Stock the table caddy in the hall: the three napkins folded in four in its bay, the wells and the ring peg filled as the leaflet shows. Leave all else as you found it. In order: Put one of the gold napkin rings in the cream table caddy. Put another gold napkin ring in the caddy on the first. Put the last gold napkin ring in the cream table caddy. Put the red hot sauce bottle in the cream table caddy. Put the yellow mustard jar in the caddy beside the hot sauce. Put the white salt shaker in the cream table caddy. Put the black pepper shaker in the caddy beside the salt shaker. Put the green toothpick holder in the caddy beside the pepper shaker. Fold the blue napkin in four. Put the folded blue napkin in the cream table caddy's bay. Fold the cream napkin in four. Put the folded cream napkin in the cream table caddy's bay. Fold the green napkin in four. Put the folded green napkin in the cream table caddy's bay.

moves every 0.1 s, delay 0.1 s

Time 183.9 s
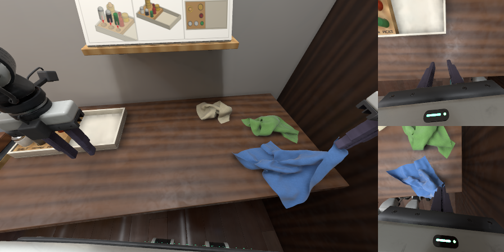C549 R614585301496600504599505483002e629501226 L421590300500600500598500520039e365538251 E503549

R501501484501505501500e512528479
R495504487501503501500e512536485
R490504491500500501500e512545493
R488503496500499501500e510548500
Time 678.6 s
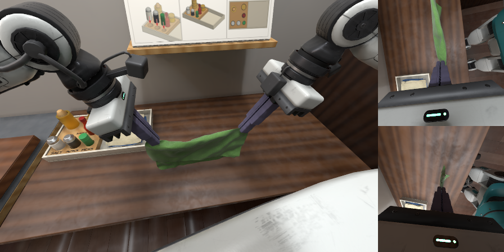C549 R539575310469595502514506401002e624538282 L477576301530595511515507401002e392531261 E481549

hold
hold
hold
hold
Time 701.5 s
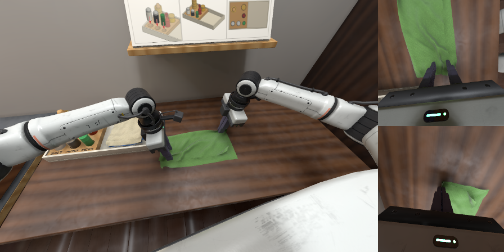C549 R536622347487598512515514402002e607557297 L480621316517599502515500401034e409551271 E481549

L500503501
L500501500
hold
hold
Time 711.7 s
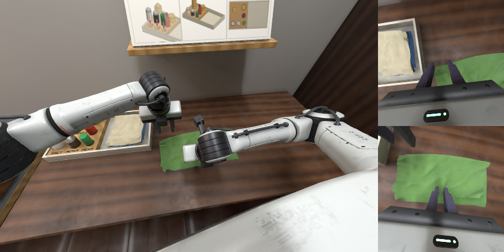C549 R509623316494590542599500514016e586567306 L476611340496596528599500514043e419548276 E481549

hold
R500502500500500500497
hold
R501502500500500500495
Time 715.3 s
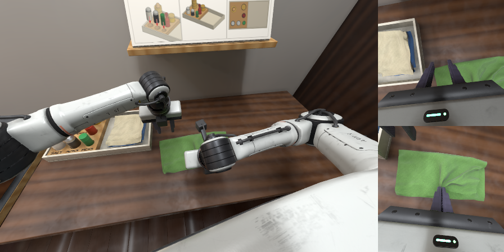C549 R510622311494591542599500514002e586568305 L476611340496596528599500514043e419547276 E481549

R500501500500500500510
R500501500500500500506
hold
hold
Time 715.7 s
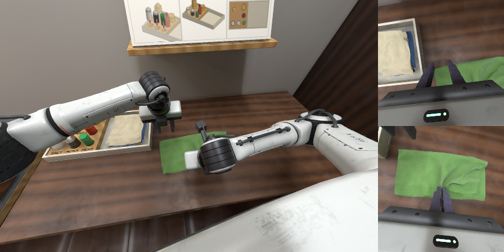C549 R511623310494591542599500514012e586569305 L476611340496596528599500514043e419547276 E481549

hold
R500499500
R500499500500500500507
R500500500
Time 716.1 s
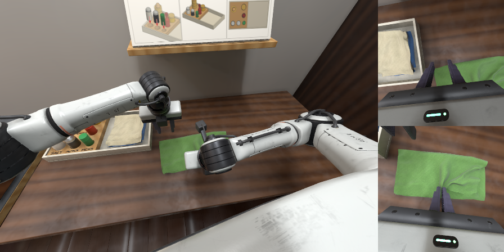C549 R511623310494590542599500514006e586569305 L476611340496596528599500514043e419547276 E481549

R500501501
hold
R500501501500500500507
R500502500
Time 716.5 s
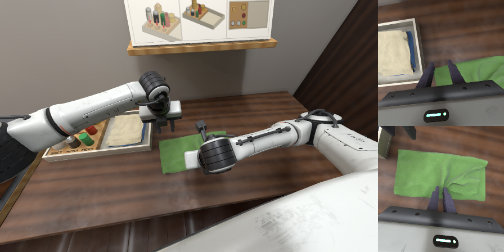C549 R510623311494591542599500514020e586569305 L476611340496596528599500514043e419547276 E481549

R500502500500500500506
hold
R500501500500500500507
hold
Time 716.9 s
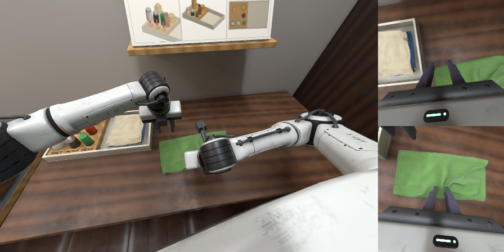C549 R510623311494590542599500514032e586569305 L476611340496596528599500514043e419548276 E481549

R501502500500500500507
hold
R500501500499500499507
hold
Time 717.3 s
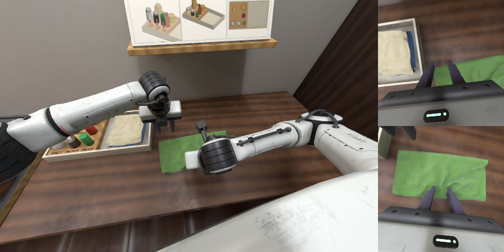C549 R511623311494590542599500514046e586569305 L476611340496596528599500514043e419548276 E481549

hold
hold
R500502500
hold
R500502500500500500500
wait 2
R500500500 L505500500
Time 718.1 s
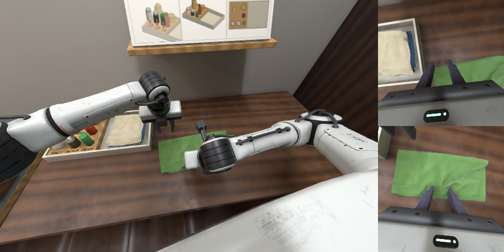C549 R510623311494591542599500514046e586569305 L476611340496596528599500514043e419548276 E481549

R500498500 L510500501500500500503
R500494499 L518501502499500500500
R500492498 L524501502
R500493497500499500500 L529502501
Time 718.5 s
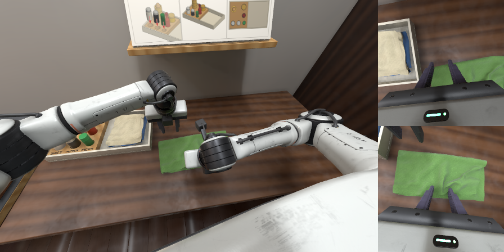C549 R511621310494591542599500514046e586568305 L482612340496596527599500514046e423547277 E481549

R500494496 L530503501
R500497496 L531505501499500500500
R500499496 L531506501
R500501496 L529506500
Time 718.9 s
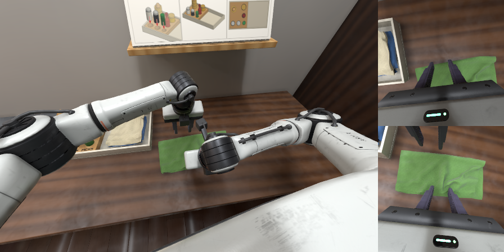C549 R511619309494591542599500515046e585568306 L497614341496597525599501515046e439548280 E481549

R500501496 L525507500500500499500
R500501497 L518506500
R500502499 L511504500
L506502500
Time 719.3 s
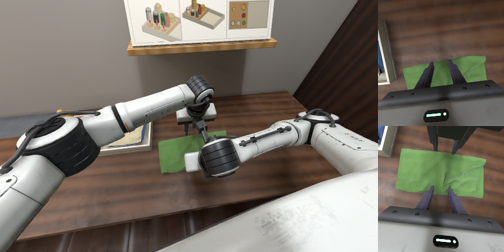C549 R510620307494591542599500515046e584569306 L505616340496597525599500515046e446549280 E481549

L502501500
hold
hold
L500503500
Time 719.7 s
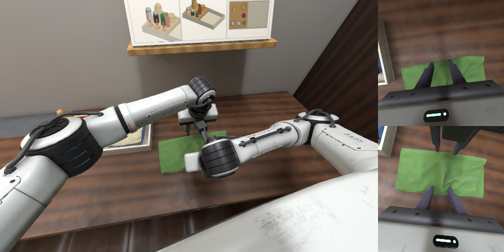C549 R511620307494591542599500515046e584569306 L506616340496597525599500515046e447549280 E481549

R501501500 L500505499
R501503499 L500508498
R500504499 L500511498
R499503499500501500500 L500510498
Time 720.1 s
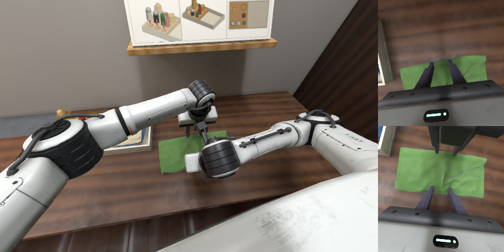C549 R511621307494591542599500515046e585569305 L506620340496597525599500515046e447551279 E481549

L500506499
R500501500
hold
hold
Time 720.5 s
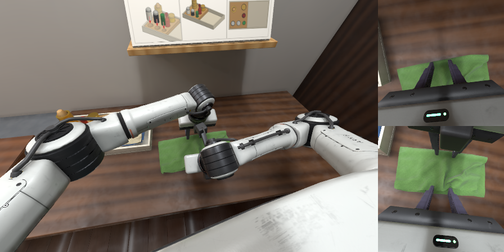C549 R511622307494591542599500514046e584570305 L506621340497597525599500515046e447551279 E481549

hold
L500501500
R500501499 L500503501
R500502498 L500504501
R500502499 L500503501501500501497
R500502501 L500503501501500501509
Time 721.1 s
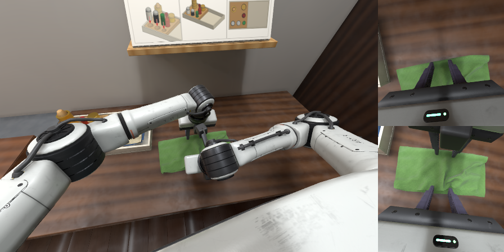C549 R511622307494591542599500514046e584570305 L506623340496597525599500515046e447552279 E481549

R500502501 L500504501500500500500
R500502501499500501494 L499504501500500500497
L499504501
R500501500500500500500
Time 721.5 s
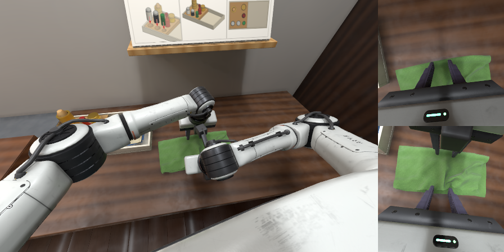C549 R511623307494591541599501514046e585570305 L506623340496596526599500514045e448552279 E481549

hold
L499504500499500500497
R500501501
R500502501
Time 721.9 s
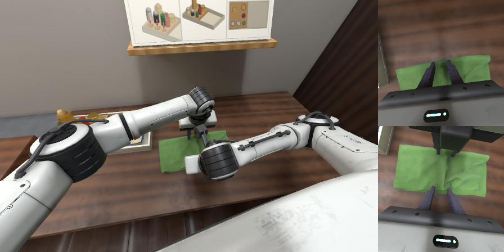C549 R511623307494591542599500514040e585570305 L506623340496597526599500514038e448552279 E481549

R500502502
R500503502
hold
L499504500500500500503
hold
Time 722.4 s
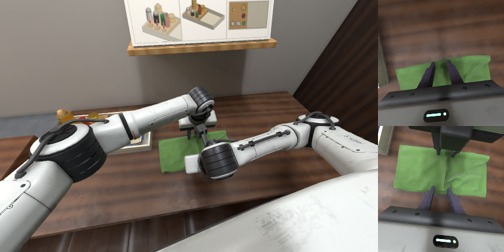C549 R510623308494591542599500514040e585570305 L506623341496597526599500514038e448552279 E481549

hold
hold
L499504500500500500497
hold
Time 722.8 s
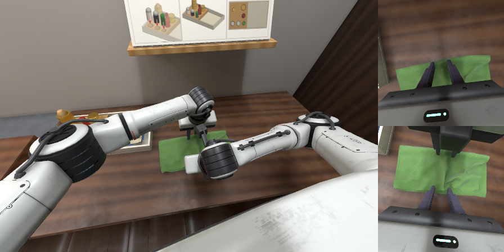C549 R510623308494591542599500514040e585570305 L506623341496596526599500514041e448552279 E481549

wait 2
L500505500
hold
R501504501 L499504500
L499504500499500500503
hold
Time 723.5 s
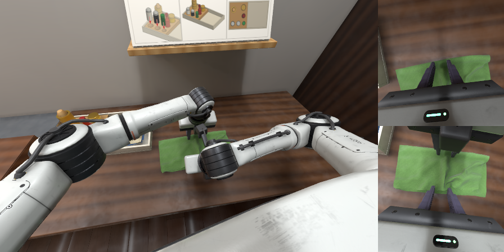C549 R510623308493591542599500514040e585570305 L506623341496596526599500514038e447552279 E481549

R501503501
hold
L500505500500499500503
L500504500500499500497
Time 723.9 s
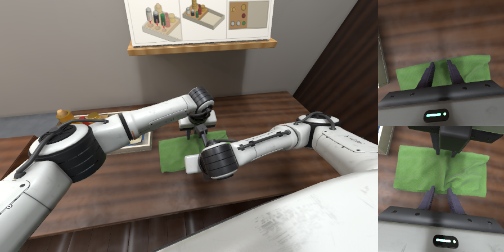C549 R510623308493591542599501514040e585570305 L506623341496596526599500515041e448552279 E481549

R501504501
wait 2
L500505500
R501503501
L499504500
hold
R501504501 L500504500499500500503
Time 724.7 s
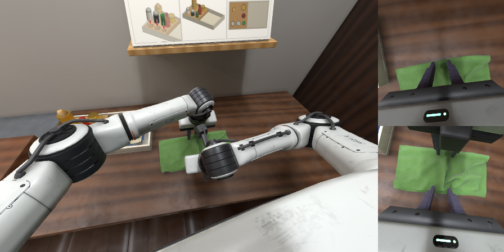C549 R510623308493591542599501514040e585570305 L506623341496596526599500515038e448552279 E481549

hold
hold
hold
R501503501 L499504500500500500497
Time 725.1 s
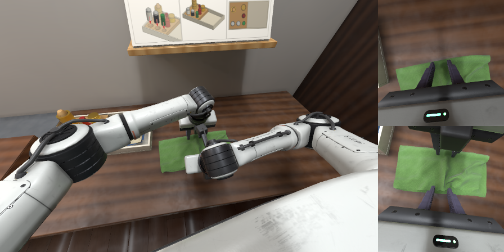C549 R510623308493591542599501514040e585570305 L506623341496597526599500515041e448552279 E481549

hold
hold
L500504500500500500496
R501504501
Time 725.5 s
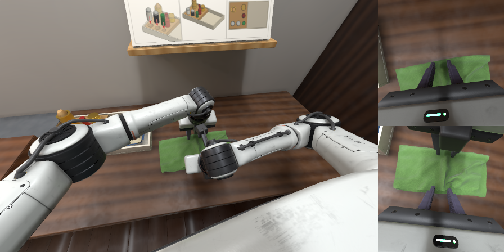C549 R510623308493591542599501514040e585570305 L506623341496596526599500515037e448552279 E481549

L500504500499500500503
hold
hold
hold
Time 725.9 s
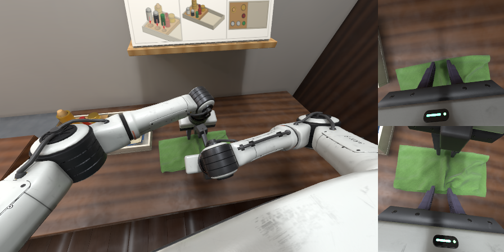C549 R510623308493591542599501514040e585570305 L506623341496597526599500515037e448552279 E481549

hold
R501503501
hold
R500504501500500500494 L499505500500500500494
hold
L500504500
R501503500
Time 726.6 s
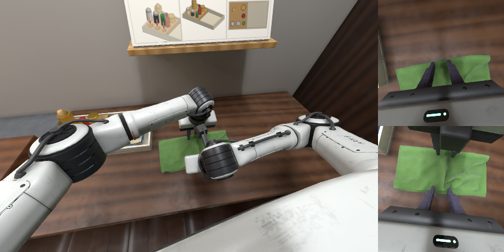C549 R510623308493590542599501514040e585570305 L506623341496596526599500515040e448552279 E481549

hold
R500504501 L499505500
R500504501499500499494 L499505500500500500494
hold
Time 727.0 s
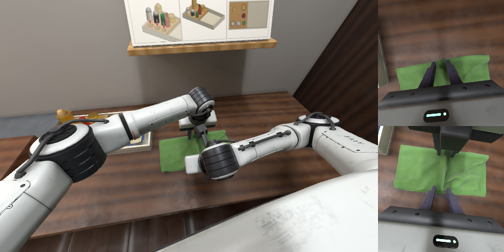C549 R510623308493590542599501514034e585570305 L506623341496596526599500515034e448552279 E481549

R501503500 L500504500
R501503500500500500500
R501504501500500500494 L500505500499500500494
hold
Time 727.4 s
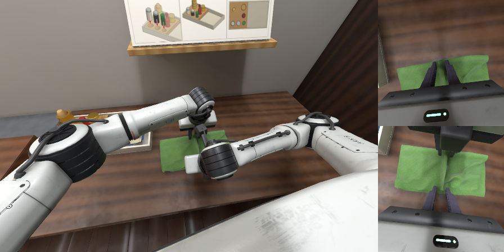C549 R510623308493590542599501514023e585570305 L506623341496596526599500515023e448552279 E481549

hold
L499504500
R501504500499500499494 L499504500500500500494
hold
hold
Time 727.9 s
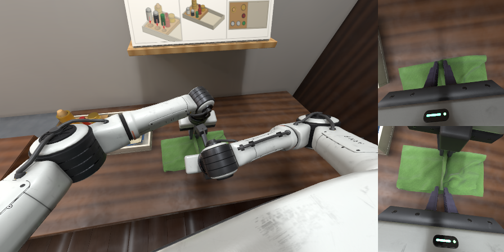C549 R510623308494591542599500514017e585570305 L506623340496596526599500515017e447552279 E481549

R501503500500500500500
R501504500500500500494 L500505500499500500494
hold
L500504500
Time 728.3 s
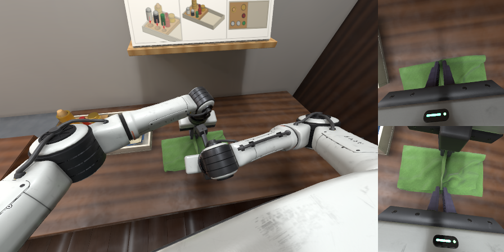C549 R510623308493590542599501514012e585570305 L506623341496597526599500515012e448552279 E481549

hold
R501504501499500499496 L500504500500500500496
hold
hold
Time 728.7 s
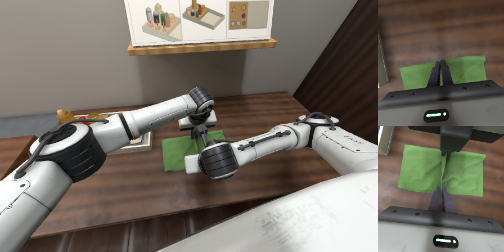C549 R510623308493591542599500514010e585570305 L506623341496597526599500515007e448552279 E481549

hold
R501503500500500500495
R501504501500500500495
hold
hold
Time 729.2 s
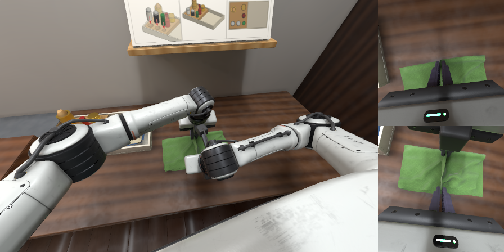C549 R510623308493590542599501515007e585570305 L506623341496596526599500515007e448552279 E481549

hold
hold
R501503500
R501504500 L500503500
hold
L500504500
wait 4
R501504500499500499500
hold
hold
hold
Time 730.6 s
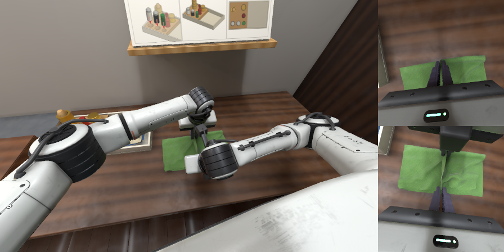C549 R510623308493591542599501514007e585571305 L506623341496596526599500515007e448552279 E481549

hold
hold
hold
L500503500
hold
L500504500
hold
hold
hold
hold
hold
hold
R501504501
hold
hold
hold
hold
R501503500
R501504500
hold
L500503500
hold
L500504500
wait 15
R501499500 L500499500
R501494500 L500494500
R499486501 L499485500500500500495
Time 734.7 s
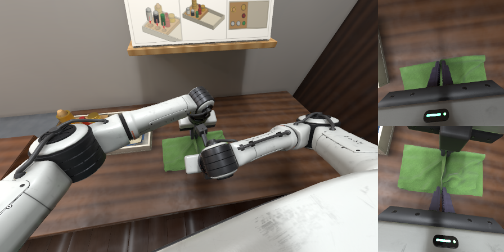C549 R511623307494591542599500514007e585570305 L506623340496597526599500515007e448552279 E481549

R497478500 L498477500
R495474499501500502500e492482512 L496473500501500501500
R493473499501500503500e492472516 L493472499502500501500
R491472499501500504500e491470515 L490472499504500500500
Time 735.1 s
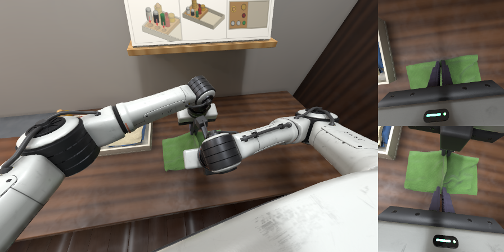C549 R509614307492590542599502515007e583566308 L505614340496596526599500515006e446548280 E481549

R488473499502500505500e490469514 L487473499504500501500
R486473499502500506500e491466513 L487473499504500501500
R486473499501500506500e490465510 L487473499504500501500
R485474498501500505500e489469509 L485475498504500501500
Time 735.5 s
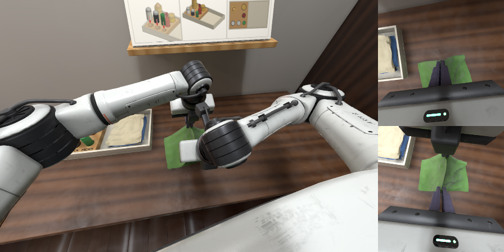C549 R504600307485588545598510515007e578548315 L499600340495594533599500515002e436540280 E481549

R483476497501500505500e486472507 L483476497503500501500
R480478497501500505500e484474506 L481478497502500500500
R479480497500501505500e482479504 L479479497501500500500
R478481496500501504500 L478481496
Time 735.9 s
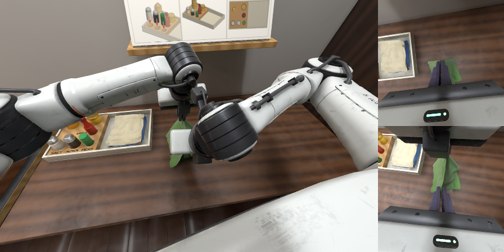C549 R497591306479586546598516515007e572539318 L492590339494592538599500515002e429537280 E481549

R477481495500500504500e481477502 L478481495501500500500e490494499
R478481496500500505500e483477500 L478481495e479494495
R478480496501500505500 L477481496501500500500
R476482496501500504500 L476482497
